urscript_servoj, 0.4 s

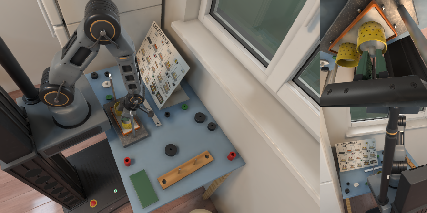R joints 21 33 140 9 26 3, 264 -63 112, -29 18 -94, -53 -85 0, 12. Torso joints 572. Base. Camera 101 -612 965, 32 49 -81, 86 -51 3
servoj([0.3608, 0.5774, 2.4476, 0.1545, 0.4601, 0.0436])
rq_move(221)
set_torso([0.572])
set_base([0.000, 0.000, 0.0000])

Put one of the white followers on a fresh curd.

rq_move(183)
set_base([0.000, 0.000, -0.0003])
